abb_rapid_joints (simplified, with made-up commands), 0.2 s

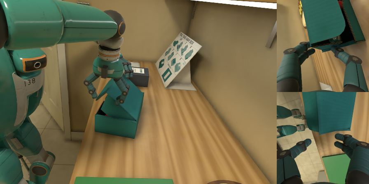R joints 104 59 -82 106 -72 78 -107, 430 -106 158, -4 12 -99, 99 -10 -5, 60, tips 0 -39 140, 12 38 141, -12 38 141. L joints 44 71 -38 128 -118 40 -155, 470 129 129, 55 -62 -56, -46 33 -82, 43, tips 0 30 146, 12 -29 147, -12 -29 147. Torso joints 479. Base. Camera 516 -632 466, 2 89 -46, 99 3 11
T_ROB_R: MoveAbsJ [104.0,58.6,-82.3,105.7,-72.1,78.2,-107.0], v10, fine, tool0;
T_ROB_R: g_MoveTo 59.9;
T_ROB_R: Set_thumb [0.0,-38.9,139.8];
T_ROB_R: Set_index [11.5,38.2,140.8];
T_ROB_R: Set_middle [-11.5,38.0,140.6];
T_ROB_L: MoveAbsJ [43.6,71.2,-37.7,128.0,-118.1,40.2,-154.6], v10, fine, tool0;
T_ROB_L: g_MoveTo 42.5;
T_ROB_L: Set_thumb [0.0,30.5,145.6];
T_ROB_L: Set_index [11.5,-29.2,146.5];
T_ROB_L: Set_middle [-11.5,-29.1,146.8];
Set_torso [479.1];
Set_base [0.0,0.0,0.0];

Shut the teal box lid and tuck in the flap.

T_ROB_R: MoveAbsJ [106.8,50.4,-83.9,101.0,-72.0,77.5,-103.0], v300, fine, tool0;
T_ROB_R: g_MoveTo 48.8;
T_ROB_R: Set_thumb [0.0,-29.9,138.8];
T_ROB_R: Set_index [11.5,31.2,139.8];
T_ROB_R: Set_middle [-11.5,31.0,139.6];
T_ROB_L: MoveAbsJ [43.5,71.3,-37.7,128.0,-118.0,40.1,-154.7], v10, fine, tool0;
T_ROB_L: g_MoveTo 41.4;
T_ROB_L: Set_thumb [0.0,30.6,145.5];
T_ROB_L: Set_index [11.5,-27.2,147.4];
T_ROB_L: Set_middle [-11.5,-29.1,146.9];
